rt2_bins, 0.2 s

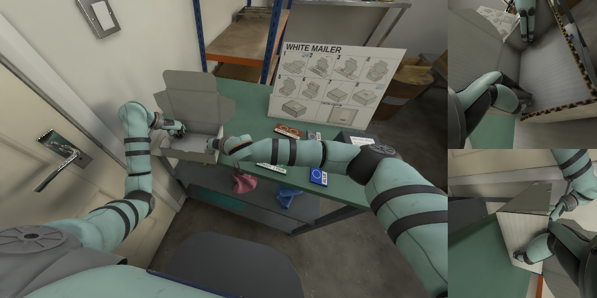R 492 129 26, 66 1 -75, 2 100 2, 8, tips 11 29 104, 18 50 104, 3 50 105. L 509 307 15, 13 4 -99, -56 83 -4, 0, tips 12 -33 103, 16 -43 104, 4 -44 105. Base. Camera 135 15 501, 57 15 -81, 21 -98 -3

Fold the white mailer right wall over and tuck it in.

0 129 129 127 128 128 128 255 128 128 128 128 127 128 128 127 128 129 129 127 128 128 128 255 128 128 128 128 128 128 128 128 128 128 128 128
